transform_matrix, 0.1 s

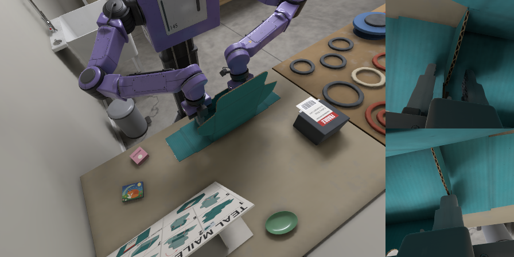R 493 -153 76, 0 0 -100, 8 -100 0, 0. L 479 61 25, 29 2 -96, 8 -100 0, 38. Base. Camera 890 -285 653, -55 13 -83, 44 88 -15
right matrix: 0.997 0.081 0.003 0.493 0.081 -0.997 0.001 -0.153 0.003 -0.001 -1.000 0.076; gripper: 0.000
left matrix: 0.953 0.079 0.292 0.479 0.075 -0.997 0.023 0.061 0.293 0.000 -0.956 0.025; gripper: 0.038
base: 0.000 0.000 0.000

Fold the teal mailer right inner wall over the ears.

right matrix: 0.997 0.081 0.001 0.493 0.081 -0.997 0.001 -0.153 0.001 -0.001 -1.000 0.074
left matrix: 0.953 0.079 0.292 0.479 0.075 -0.997 0.023 0.061 0.293 0.000 -0.956 0.024; gripper: 0.034
